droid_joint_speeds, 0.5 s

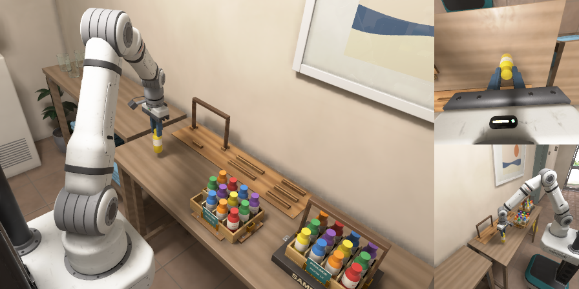R joints -39 29 105 0 45 38, 465 327 122, 1 1 -100, -1 100 1, 23. Torso joints 512. Base. Camera -86 -542 793, 58 57 -58, 73 -69 6

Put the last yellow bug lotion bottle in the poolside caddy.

[0.34, -0.35, 0.46, 0.00, -0.11, -0.35, 0.84, 0.000, 0.000, 0.000, 0.000]
